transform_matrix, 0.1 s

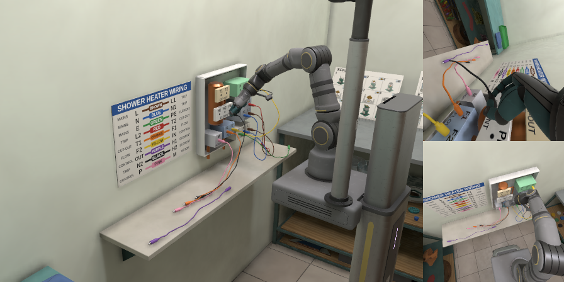R 501 -19 277, 50 4 -87, -7 100 0, 2, tips 15 28 91, 15 48 92, 5 38 52. Base. Camera -510 1363 835, 59 -72 -37, -77 -63 1
matrix: -0.863 -0.071 0.500 0.501 -0.061 0.997 0.036 -0.019 -0.502 0.000 -0.865 0.277; gripper: 0.002; thumb: 0.015 0.028 0.091; index: 0.015 0.048 0.092; middle: 0.005 0.038 0.052
base: 0.000 0.000 0.000

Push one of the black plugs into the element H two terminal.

matrix: -0.862 -0.080 0.500 0.508 -0.069 0.997 0.040 -0.017 -0.502 0.000 -0.865 0.277; gripper: 0.000; thumb: 0.015 0.034 0.088; index: 0.016 0.042 0.089; middle: 0.005 0.037 0.053
